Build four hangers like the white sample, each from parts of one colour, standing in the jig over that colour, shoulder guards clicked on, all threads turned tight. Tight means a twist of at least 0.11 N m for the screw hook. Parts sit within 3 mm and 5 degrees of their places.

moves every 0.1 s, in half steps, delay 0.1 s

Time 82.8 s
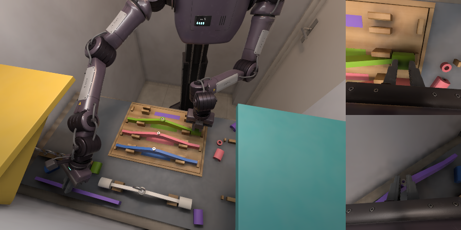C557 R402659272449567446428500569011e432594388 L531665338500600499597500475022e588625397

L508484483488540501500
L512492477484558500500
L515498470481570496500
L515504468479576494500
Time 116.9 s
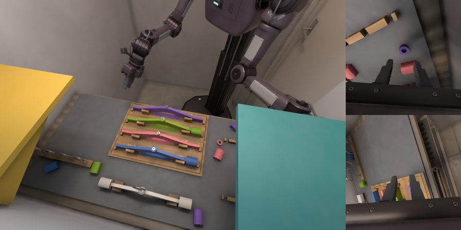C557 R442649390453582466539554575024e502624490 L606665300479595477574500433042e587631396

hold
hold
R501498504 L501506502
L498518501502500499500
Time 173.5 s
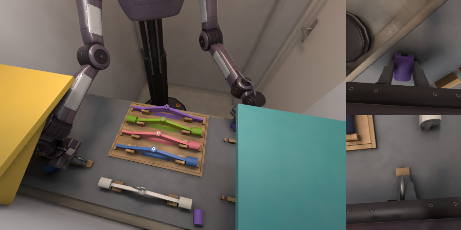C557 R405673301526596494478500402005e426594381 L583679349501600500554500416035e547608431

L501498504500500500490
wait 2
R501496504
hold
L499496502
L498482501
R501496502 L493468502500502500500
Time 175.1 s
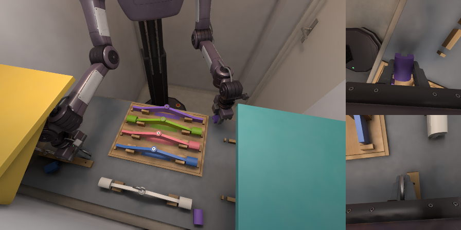C557 R412667308522597491476496403005e434603391 L554665353501600500511500401035e538613443

R597484574498506506500 L424496517499536502500
R598472570 L442502512499528502500
R597462566503500497500e471526562 L466512509500516500500
R599458562504500493500e459522557 L484520506500506500500
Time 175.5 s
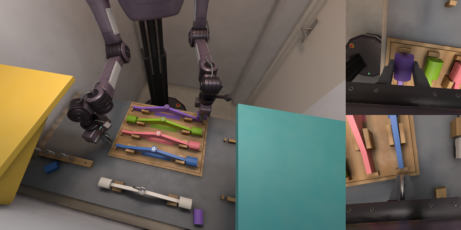C557 R433663324518598487472493404005e439611410 L537664356500600500482500402035e534615447

R600460565504498493500e465516548 L495514503500502500500
R602462565504498493500e471510535
R602466565504496495500e480506532
R601470567503496497500e486504525
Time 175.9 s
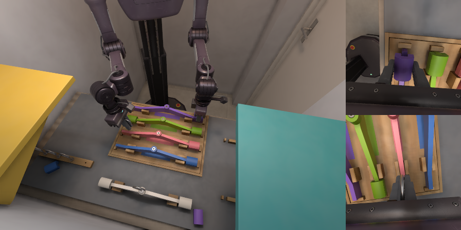C557 R456655338523597490472497404005e430615422 L534667356501600500479500402035e534615447

R599470566501496496500e484502512
R597470566501496496500
R590470564501496498500
R579470558501496498500
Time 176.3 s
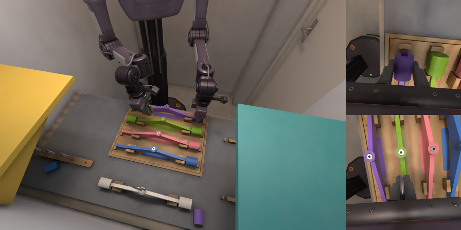C557 R479648353525596492475499403005e426616426 L535667357501600500479500402035e534615447

R565478548502496499500
R550490537502496499500
R532502526
R516510515
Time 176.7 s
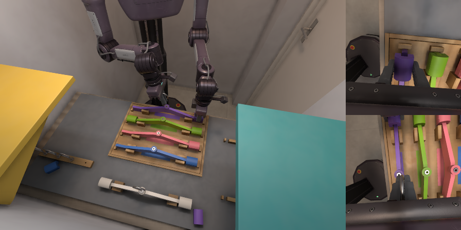C557 R494644364526596494478500402005e425616422 L535667357501600500479500402035e534615447

R506510508
hold
hold
hold
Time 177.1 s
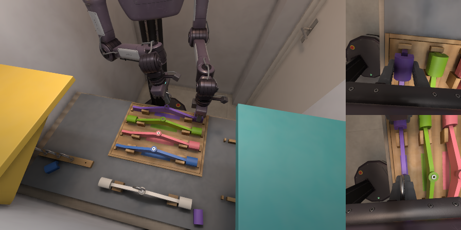C557 R496646366526596494478500402005e427616424 L535667357501600500479500402035e534615447

hold
R498498499
R496498499
hold
hold
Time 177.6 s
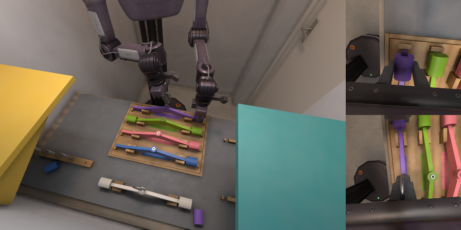C557 R496646365526596494479500402005e427616424 L535667357501600500479500402035e534615447

hold
R499506502 L499502502
R501512504 L500506500499502502500
R501514504 L500510500
R499512502 L499514502
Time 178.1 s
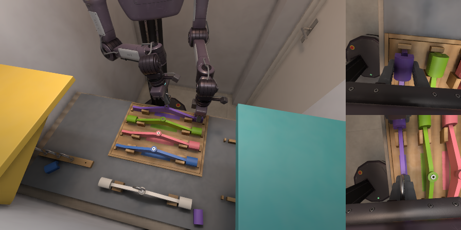C557 R496647365527596494479500402005e428616425 L535668356500600500479500402035e534615447

R499508502 L499516502
R498506501 L499514502
R498504499 L499512502
R499502498 L499508502
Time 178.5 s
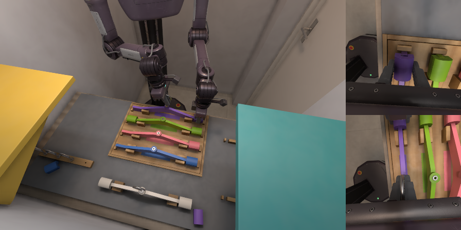C557 R496650365526596494478500402005e430616428 L535671356500600500478500402035e534615447

R502500499
R505502504 L499502502
R504502507
R497502510
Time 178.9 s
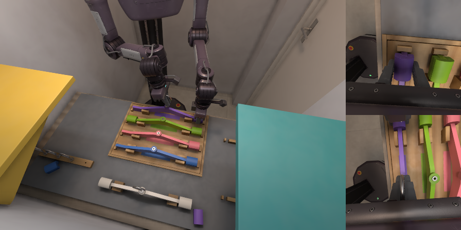C557 R497650365526596494478500402005e431616428 L535672356500600500478500402035e534615447

R492502506501500498500
R491502502
R496502499
R501504498
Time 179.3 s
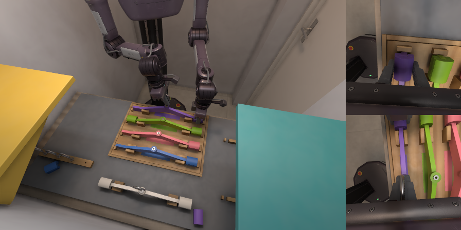C557 R496650366528596494478500402005e430616430 L535672356500600500478500402035e534615447

R502506499
hold
hold
R500502500
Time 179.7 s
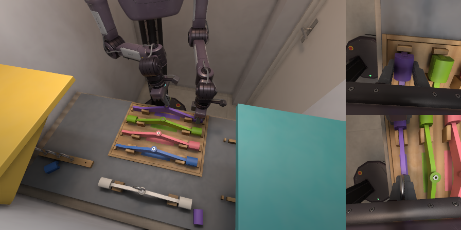C557 R496650365527596494479500402005e430616429 L535672356500600500478500402035e534615447

R500498500
hold
R501500502 L499504504
R503502505 L499514504
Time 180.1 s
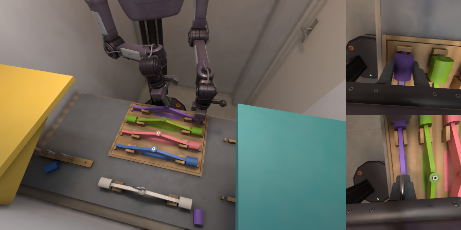C557 R496650365527596494478500402005e430616429 L535672356500600500478500402035e534615447

R505502506 L499524504
R498502506 L499532504
R493502502 L499538502
R494502492
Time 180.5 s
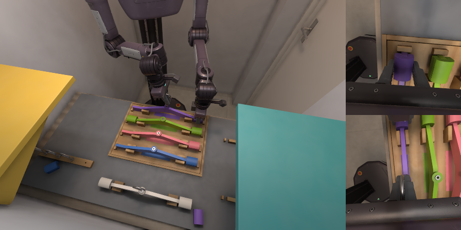C557 R496650367527596494478500402005e431616429 L535672356500600499478500402035e534614446

R498502485 L499536504
R504502485 L499520504
R509504490 L499504504
R506500500 L499500504
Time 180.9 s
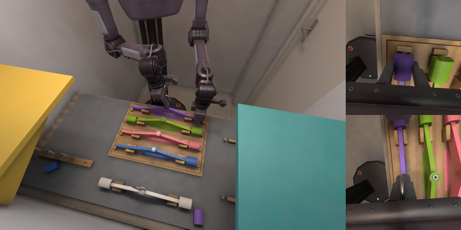C557 R496651365527596495478501402005e431616429 L535672356500600500479500402035e534615446

R501498502 L497500503
R501500504
R501502504
hold
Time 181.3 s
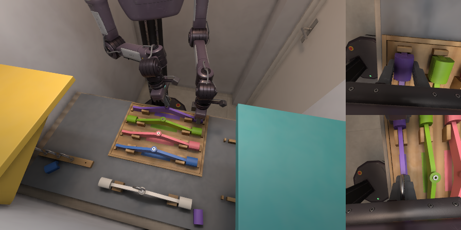C557 R496651365527596494478500402005e431616429 L535672356500600500479500402035e534615447

hold
L497500503501500502513
hold
hold
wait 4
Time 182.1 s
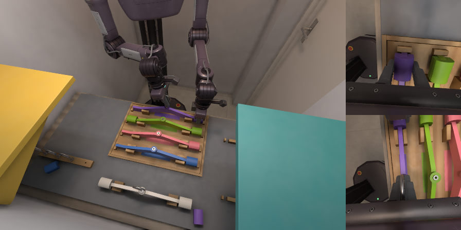C557 R496651365527596494478500402005e431616429 L535672356500600500479500402036e534615447

hold
L499498502500500500500
hold
R501502502500498500540
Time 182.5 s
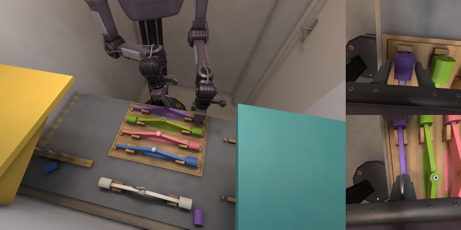C557 R496651365527596494478500402005e431616429 L534673356500600500478500402048e534615447

R501502502500498500540
R501502502500500500540
R501500502500500500537
hold
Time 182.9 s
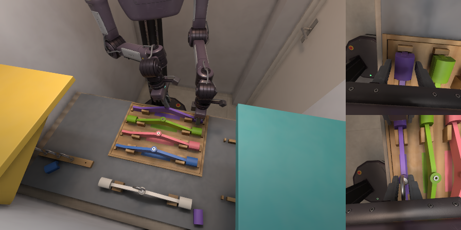C557 R496651365527596494479500402033e431616430 L535673356500600500479500402048e534615447

hold
L499496502
L499484502
L501470502
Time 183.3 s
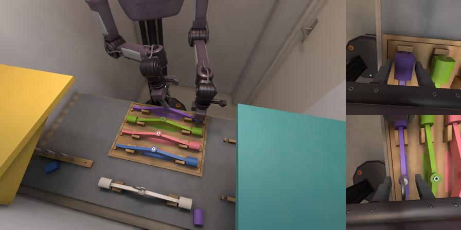C557 R496651365527596494479500402049e431616430 L535672356500600500479500402048e534615447

L509462505498500499500
R502494499 L520460510494500498500
R518474482503500511500 L540464520490500499500
R527458464506500523500 L558470529486500498500
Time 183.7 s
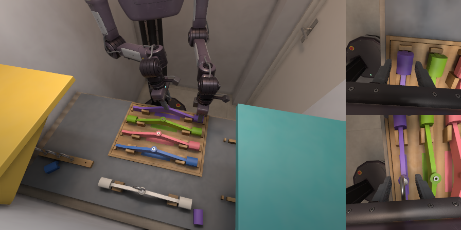C557 R497650365526596495479501402049e430616422 L538664358500600497478497402048e534616451

R509470448504496528500 L575468534484502497500
R487488446504492528500 L588464540480502496500e484504547
R465496463504490522500 L589464545481500494500e477500543
R449498483502488515500e481496488 L583468545481498492500e476498533
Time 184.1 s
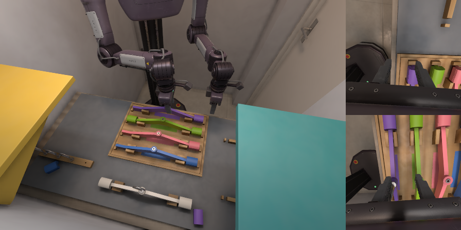C557 R498645353505600499483500401049e430610403 L556656366502599483478484404048e531616463

R443500508502488507500 L568472539485498494500e478498519
R448500529501488502500 L552476530491498495500
R473500544500488500500 L534482518495500496500
R504500551500488500500 L523488513
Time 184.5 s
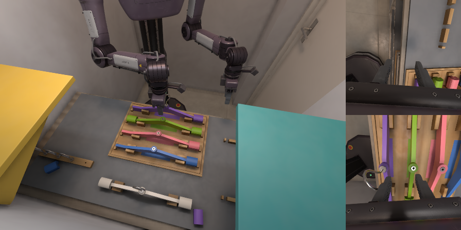C557 R488645355500600500491500400048e423611405 L570651373506596474478476405048e526616466

R533500543500488500500 L512494508
R552500528500490500500 L505498504
R558498502500490500500
R552498478500488500500
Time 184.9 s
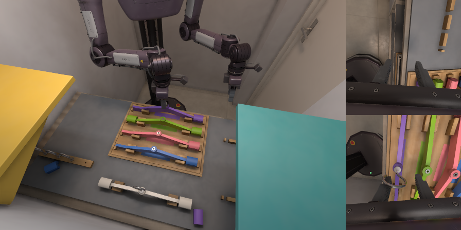C557 R495645364500600500501500400049e427611406 L573650374507596473477476406048e525616465

R531500459501488498500
R504500451499490498500
R473498457498490499500
R452498473500488500500
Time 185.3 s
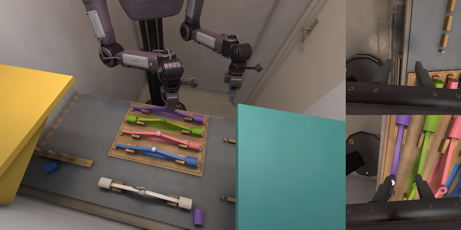C557 R500645355500600500510500400049e433610405 L573650374507596473477476406048e525616465

R444500498500488500500
R449500525498490499500
R473498544498490499500
R497500553500488500500
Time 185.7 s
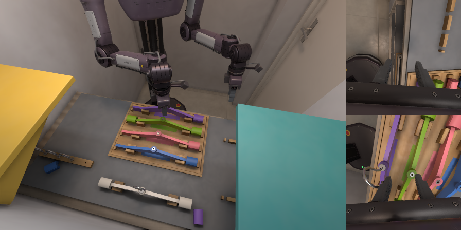C557 R490645354500600500517500401048e426612407 L573650374507596474477476406048e525616465

R525500549502488501500
R546500536502490501500
R534498518500494500500
R513498506
